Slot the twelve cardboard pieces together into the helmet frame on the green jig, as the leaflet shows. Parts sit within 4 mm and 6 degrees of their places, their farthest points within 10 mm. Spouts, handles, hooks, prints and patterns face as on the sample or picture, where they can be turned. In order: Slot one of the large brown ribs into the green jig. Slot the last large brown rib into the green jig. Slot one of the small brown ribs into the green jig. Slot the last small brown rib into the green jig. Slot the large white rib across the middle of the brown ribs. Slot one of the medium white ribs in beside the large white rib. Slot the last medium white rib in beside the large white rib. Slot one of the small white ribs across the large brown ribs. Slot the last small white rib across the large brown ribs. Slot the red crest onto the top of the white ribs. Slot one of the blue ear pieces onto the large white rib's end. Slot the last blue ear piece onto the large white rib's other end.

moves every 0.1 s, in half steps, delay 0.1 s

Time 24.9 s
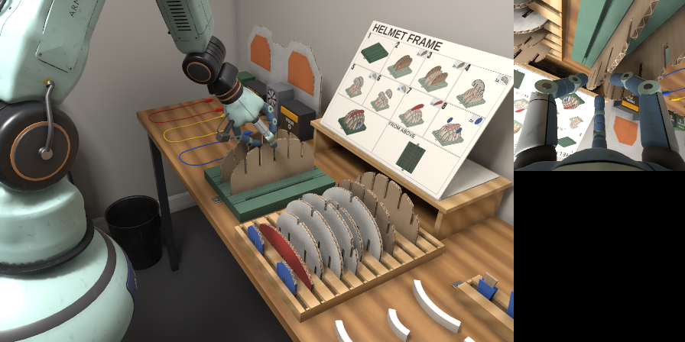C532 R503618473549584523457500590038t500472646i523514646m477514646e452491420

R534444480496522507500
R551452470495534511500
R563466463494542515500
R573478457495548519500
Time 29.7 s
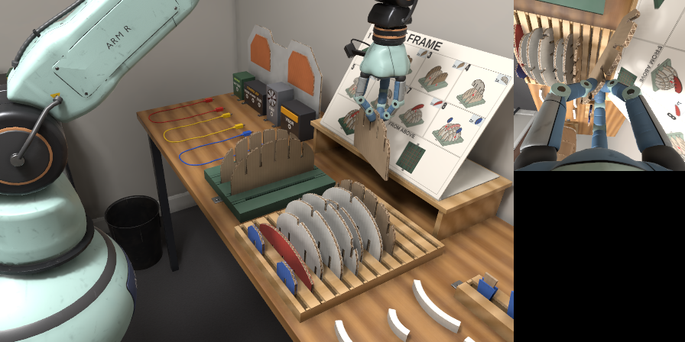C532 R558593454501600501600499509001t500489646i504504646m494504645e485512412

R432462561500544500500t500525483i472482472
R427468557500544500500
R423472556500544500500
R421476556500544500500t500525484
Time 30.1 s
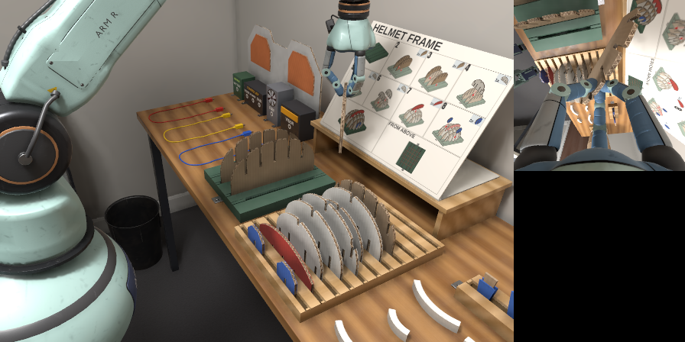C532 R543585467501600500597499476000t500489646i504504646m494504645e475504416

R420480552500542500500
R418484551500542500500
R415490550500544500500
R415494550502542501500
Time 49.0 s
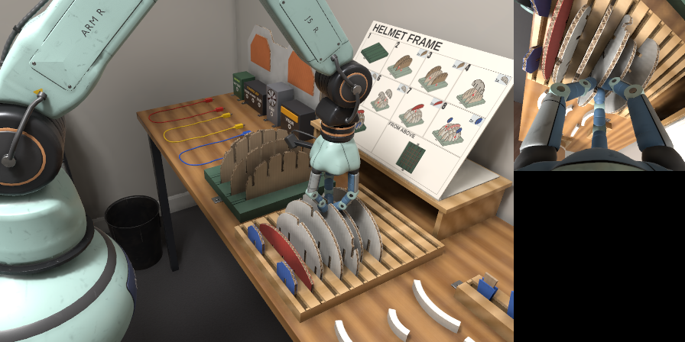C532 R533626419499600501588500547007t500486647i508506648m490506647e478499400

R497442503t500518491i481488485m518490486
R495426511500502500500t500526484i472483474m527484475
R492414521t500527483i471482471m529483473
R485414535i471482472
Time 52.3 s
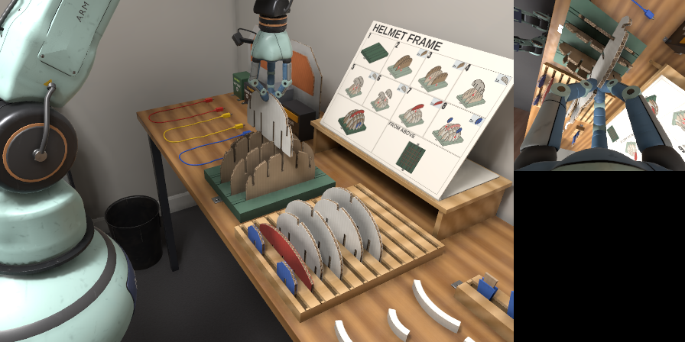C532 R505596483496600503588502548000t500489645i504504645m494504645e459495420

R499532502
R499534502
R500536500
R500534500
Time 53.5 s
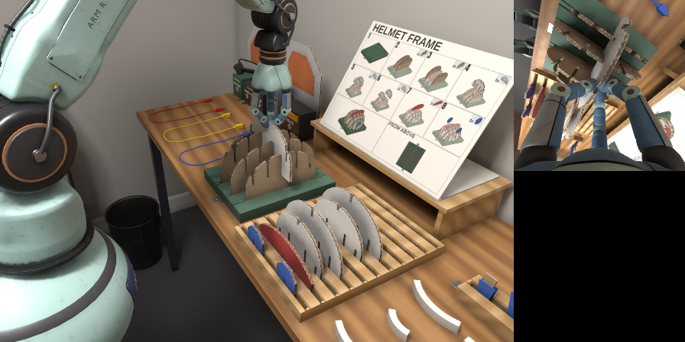C532 R505612483496600503588502548000t500489645i504504645m494504645e463500425

Rt500519489i478486481m522487482
Rt500507497i492495495m508495495
Rt500499500i501500500m499500500
Rt500497500i503501500m497501500
Rt500495500i504502500m496502500
Rt500493500i509504500m494503500
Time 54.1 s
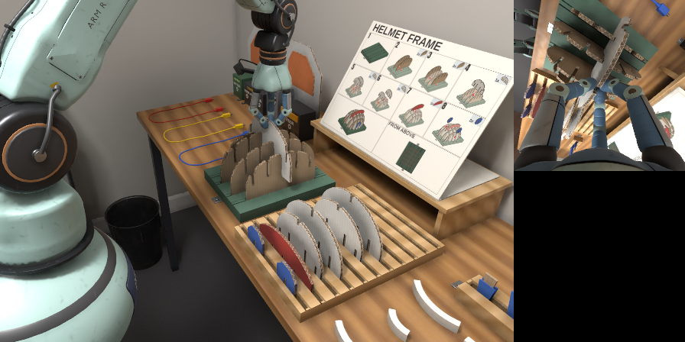C532 R505612483496600503588502548005t500486646i506505646m492505645e463500425

Rt500492500i510504500m493504501
Rt500498501i508503501
hold
R502494501
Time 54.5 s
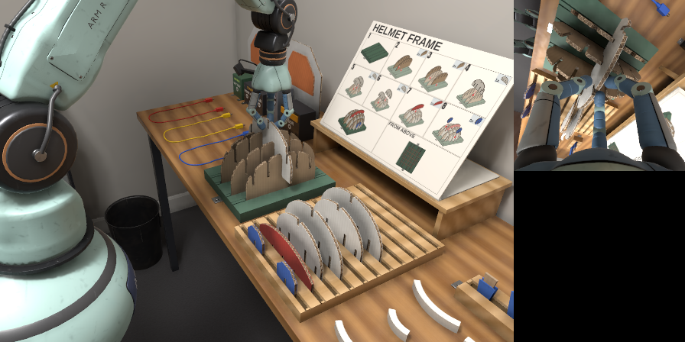C532 R505612483496600503588502548021t500480646i515509646m485509646e463501425

R501486502
R502476501
R500472500
R495478495
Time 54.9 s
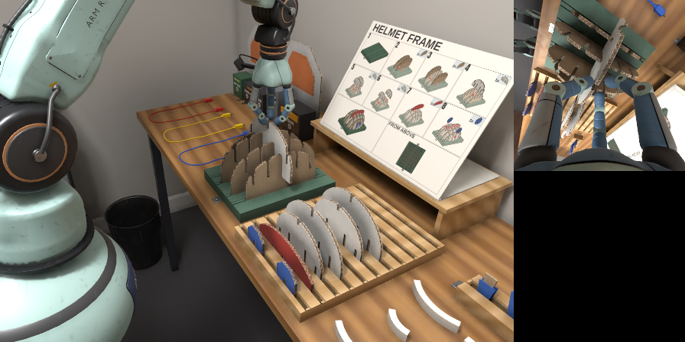C532 R505608483496600503588502548021t500481647i516509647m484510646e462499424

R488486491499500498500
R486494490
R488500491499500498500
R493508494
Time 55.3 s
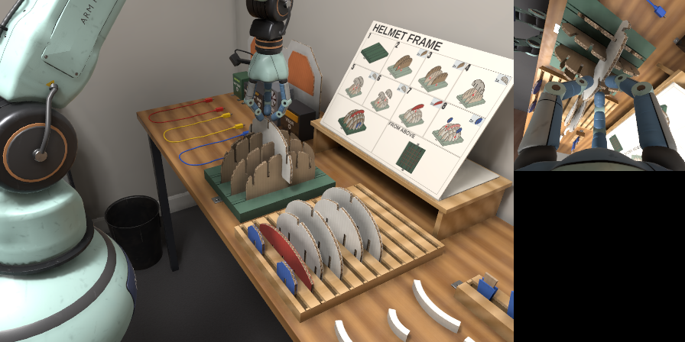C532 R503606481498600502588501548021t500481647i516509647m484510646e459496422

R499518498
R500524500
R500528500
R501530498m499500501
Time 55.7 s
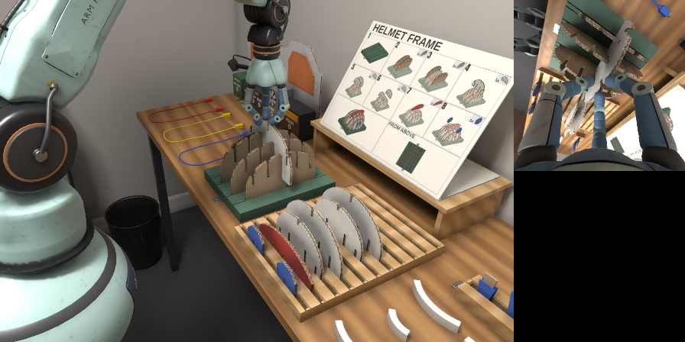C532 R502609481498600502588500548021t500481647i516509646m485509646e460497423

R501532498
R501530498500500500500
R501530498i499501501
R501524498
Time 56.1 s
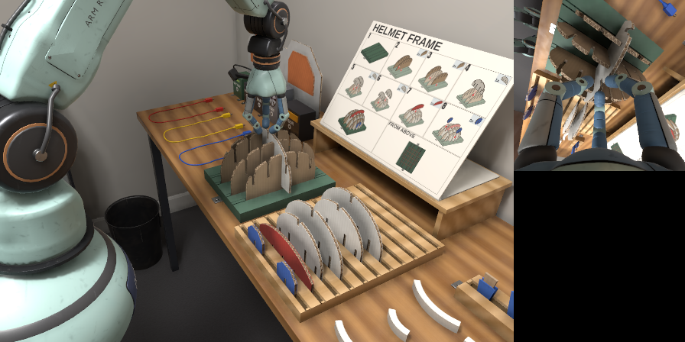C532 R502616481499600503588500548020t500481647i517509646m485509646e462500425

R500518500m498500501
hold
hold
R501496498t500492499i508506500m489506501
R501484498i510507500m487507501
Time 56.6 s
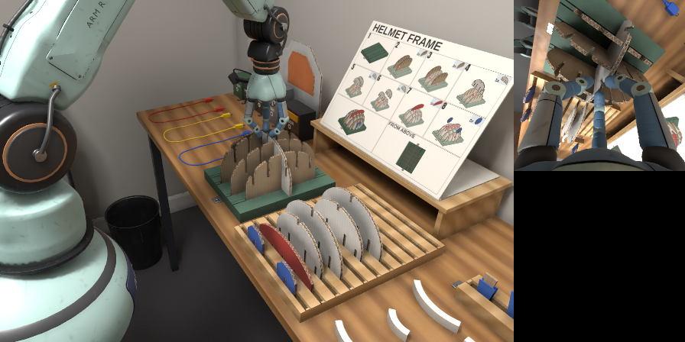C532 R502617481499600503588500547020t500481647i516509647m485509646e462500425

R504478493t500493500i508505500m491505500
R506480485i503501500m498501500
R512488464
R520498441m502499500
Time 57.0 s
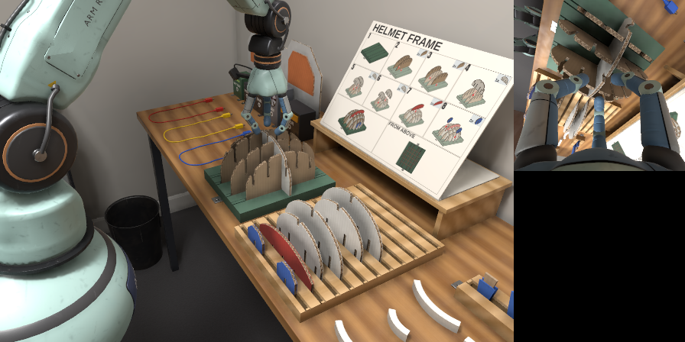C532 R503613479499600502588500547040t500473647i524515647m474514647e461498423

R527502422
R532502411
R532502409
R532504409498500499500
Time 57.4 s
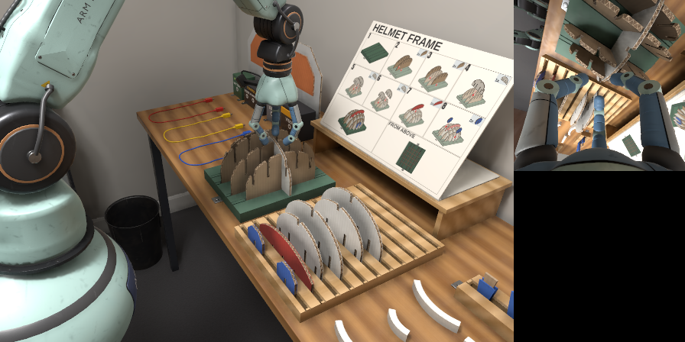C532 R509613463499600503588500547038t500473647i524514647m476514647e462494415

R532506409
R534508408
R532510409498500499500
R532510411
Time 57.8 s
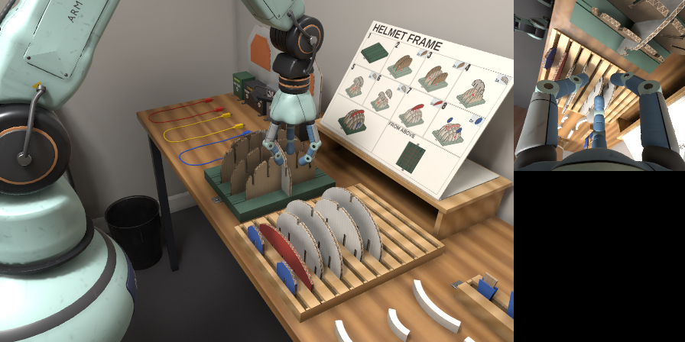C532 R517615440499600503588500547038t500473647i524514647m476513647e465492405

R532512411
R528516418
R522518433
R517518453
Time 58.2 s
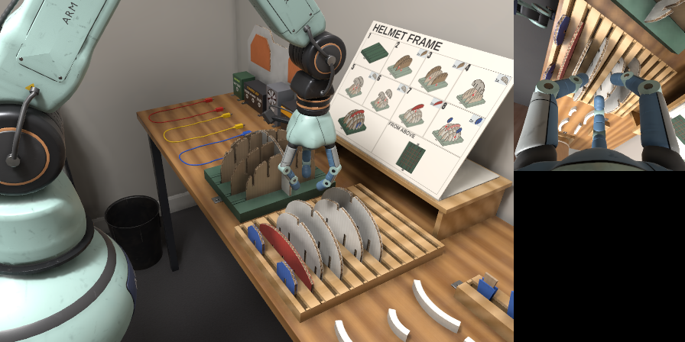C532 R523617424499600502588500547038t500473647i524514647m476513647e468492399

R510518470
R506518483
R502510492
R501504498
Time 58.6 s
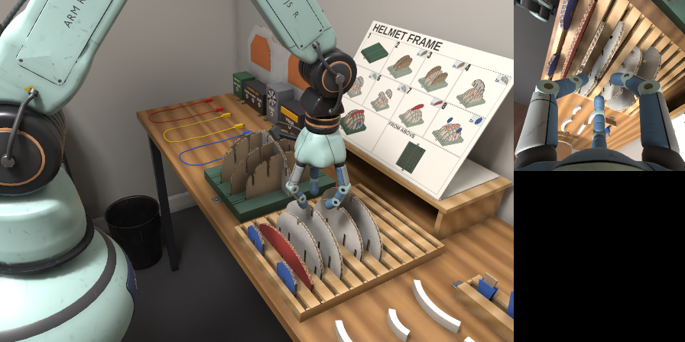C532 R526621416499600502588500547038t500473647i524514647m476513647e472493397

R500500500
hold
R500502500t500506500i496497500m505497500
R502512501498500499500
R502522501i496497500m505497500
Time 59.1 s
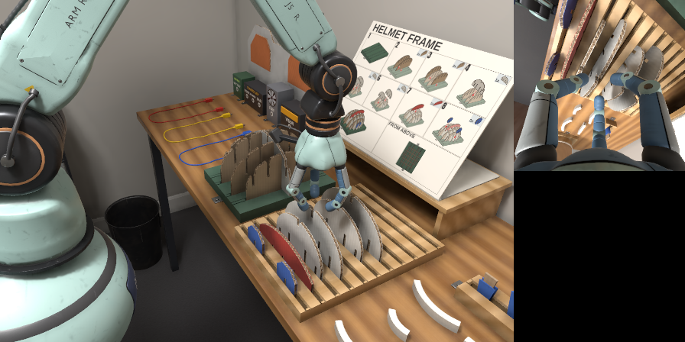C532 R526622416500600502588500547037t500474647i523513647m477513647e472494397

R500526500t500506500i495498500m505497500
R500524500t500505500i495498500m505497500
R500518500t500506500i495498500m505497500
R499510502t500506500i495497500m505497500
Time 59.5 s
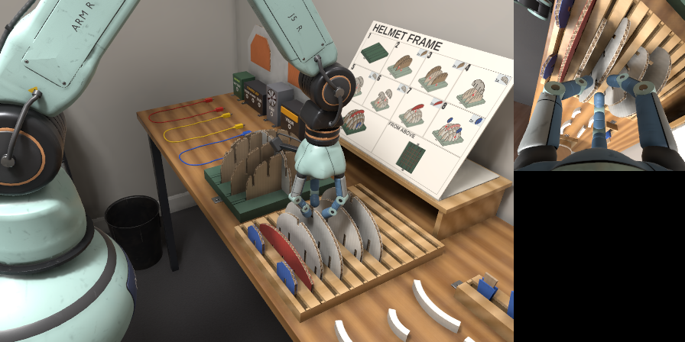C532 R526627415500600501588500547023t500482647i518510647m483510647e475496398

Rt500506500i496497500m505497500
R500502500t500506500i495497500m506497500
Rt500506500i495497500m506497500
Rt500500499i495497499m501499499
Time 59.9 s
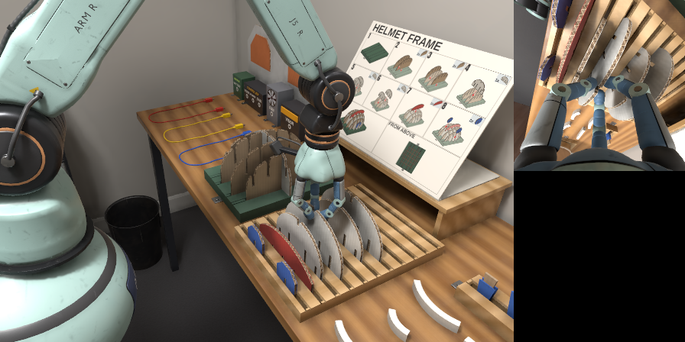C532 R526628416500600501588500547011t500488647i513508647m488507648e476497399

R500500500i495496499
R500498500i494496499
R500486500
R500470500i495496500
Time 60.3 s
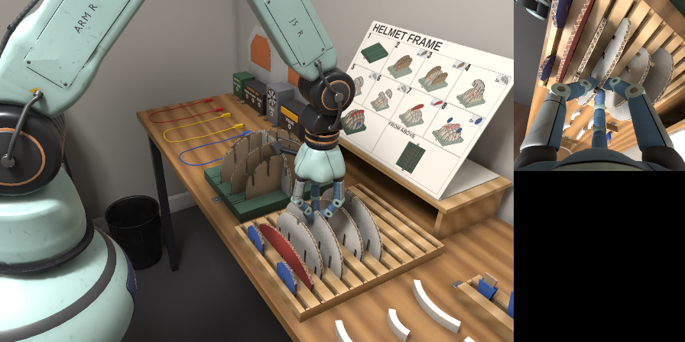C532 R526628416500600501588500547008t500487647i509506647m489506647e476497399

R500456500t500511495i488492492m513493493
R499444502t500521488i477485480m524486482
R496428509t500528482i470481470m531482474
R491414520i472482472
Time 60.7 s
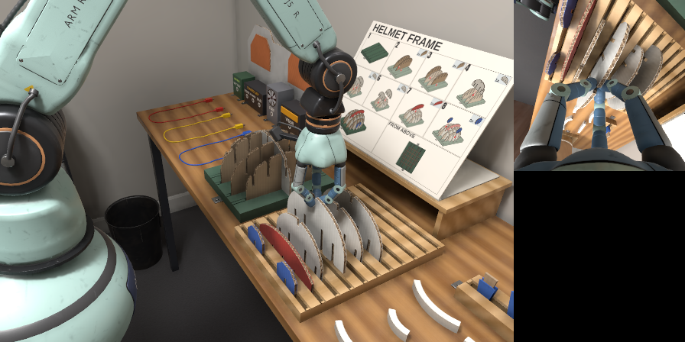C532 R526619416500600501588500547001t500488646i505504646m493504645e470492397

R482414537
R477418550i472482472
R471428565
R467440572500502500500
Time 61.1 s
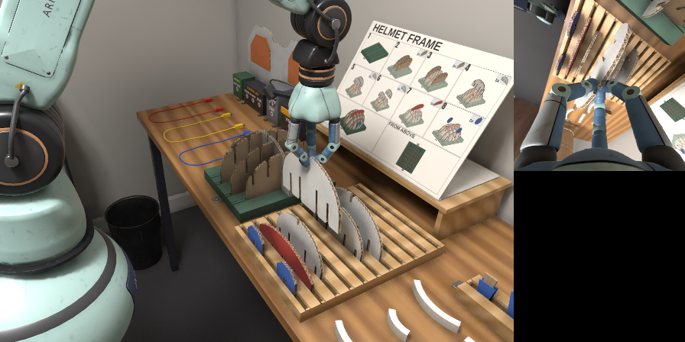C532 R522600423500600501588500547000t500489646i504504646m494504644e459485396

R463452579
R459462584499500502500
R459474586
R458480590
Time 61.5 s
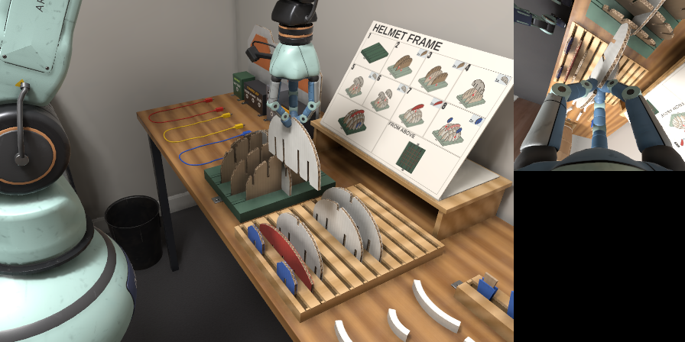C532 R514589440500600500588500547000t500489646i504504646m494504644e452483399

R455488592
R455496592
R458504588
R462512581
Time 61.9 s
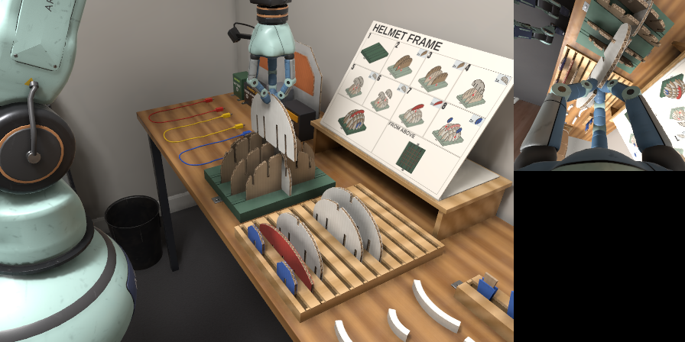C532 R504586461499600500588501547000t500489646i504504646m494504644e450484405

R470518567
R479520550
R486520531
R492522516
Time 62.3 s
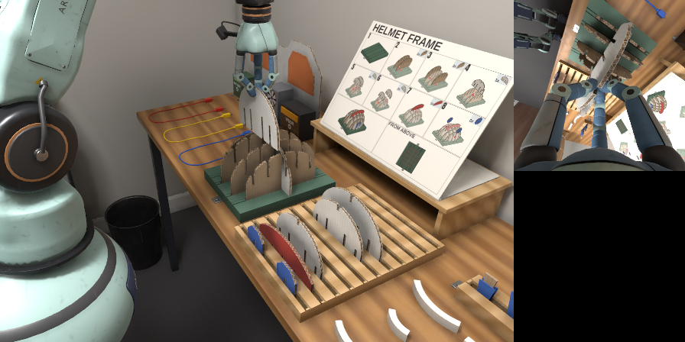C532 R497589475499600500588501547000t500489646i504504646m494504644e451488413

R497512505
R499504502
R500500500502500499500
hold
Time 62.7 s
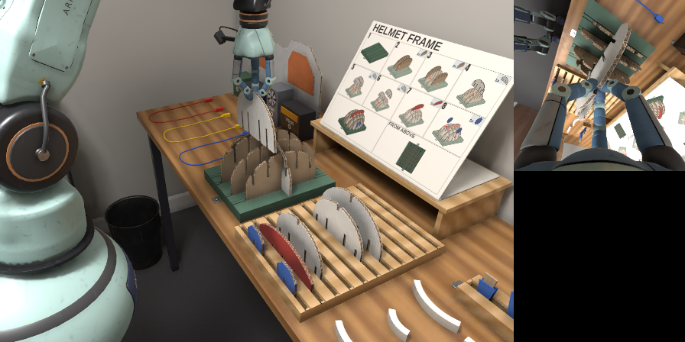C532 R496592478499600500588501547000t500489646i504504646m494504644e452489415

hold
R502502499503496503500
R505504497507494506500
R505504495506496508500
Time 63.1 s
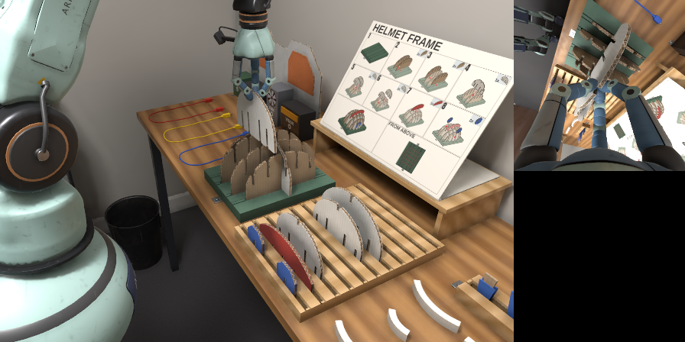C532 R496592478499600502588500548000t500489646i504504646m494504644e452489415

R503506495506496508500
R501510498505496505500
R500514500
R500516500
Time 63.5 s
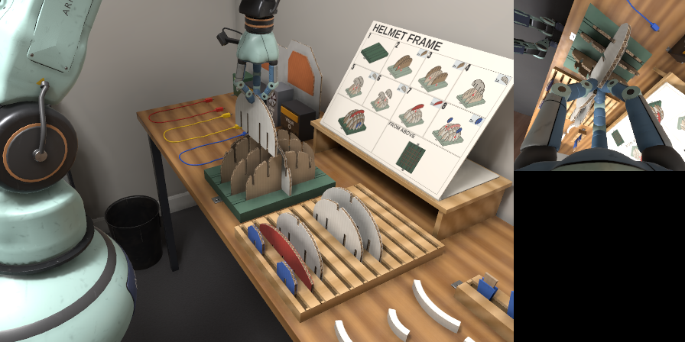C532 R496594477493600507586502551000t500489646i504504646m494504644e453489414

R500518500
R500524500
R500528500
R500530500
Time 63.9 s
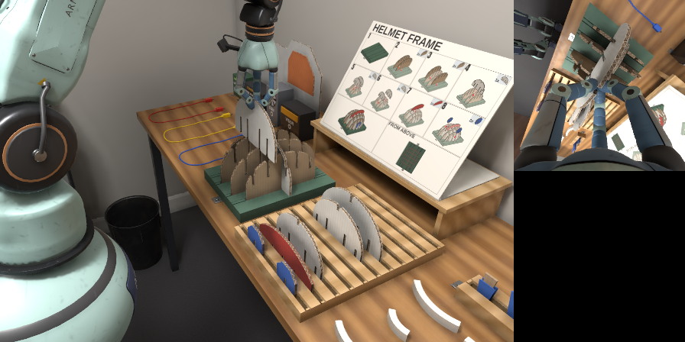C532 R497598477493600507586502551000t500489646i504504646m494504644e455490415

R500532500
R500532500
R498532499
R498534499
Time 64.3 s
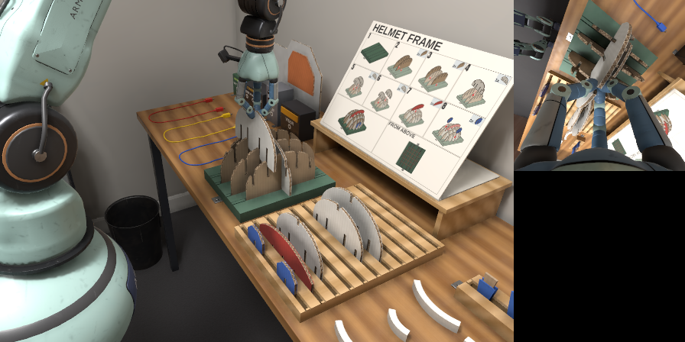C532 R497604477493600507586502551000t500489646i504504646m494504644e456492417

R500532500
R500532500
R500532500
R500526500
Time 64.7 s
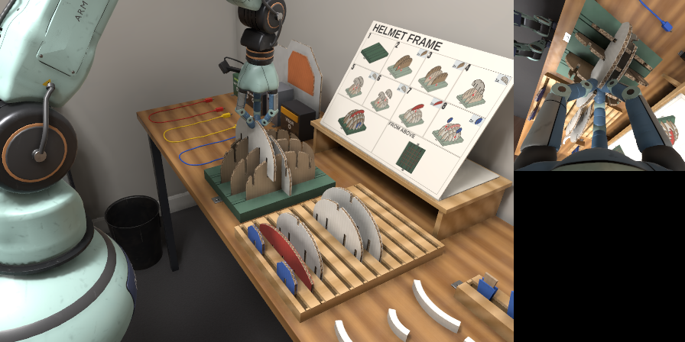C532 R496610477493600507586502551000t500489646i504504646m494504644e458494420

R500516500
R500510500
hold
hold
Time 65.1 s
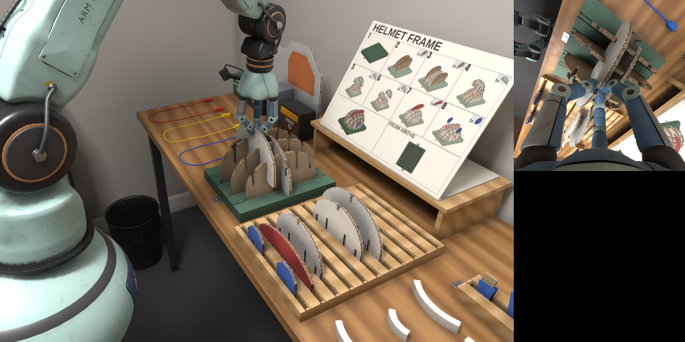C532 R497614477493600507586502551000t500489646i504504646m494504644e460496421

R500502500
Rt500519489i478485481m522487483
Rt500507497i492495495m508495496
Rt500499500i501500500m499500500
Rt500497500i502501500m497501500
Rt500495499i504502499m496502499
Rt500493500i509504500m494503501
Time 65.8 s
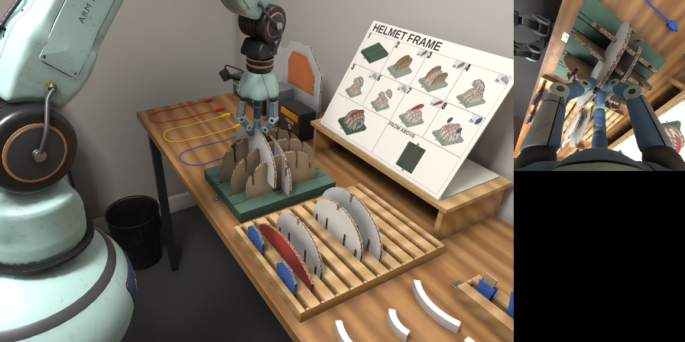C532 R497614477493600507586502551005t500486646i506506646m492505645e460496421

Rt500493500i511504500m494503501
Rt500497501i508503501m495503502
R500498500t500500501i504501501
R502492501m498501501
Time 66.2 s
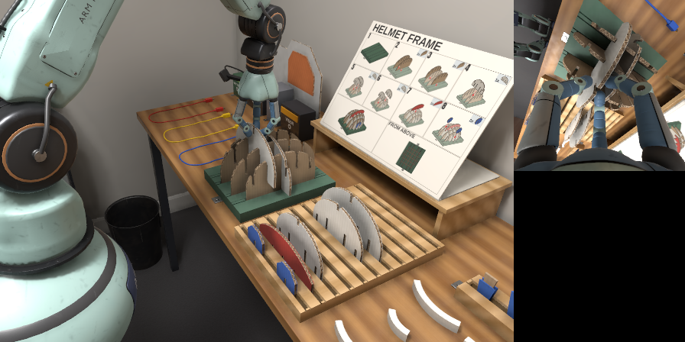C532 R497614477493600507586502551020t500480646i516510646m486509646e460496421

R502486501t500501500
R502478501
R500472500
R494476498499502498500m499500500
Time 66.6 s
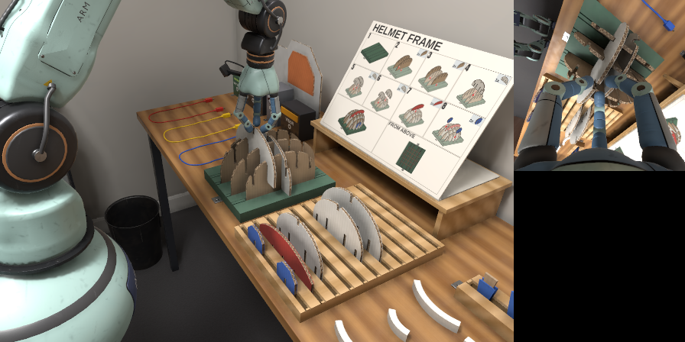C532 R497610477493600507586502551021t500481647i516509647m485509646e459495420

R489486495495504495500
R487492493495506495500
R487498493495506495500
R491510496
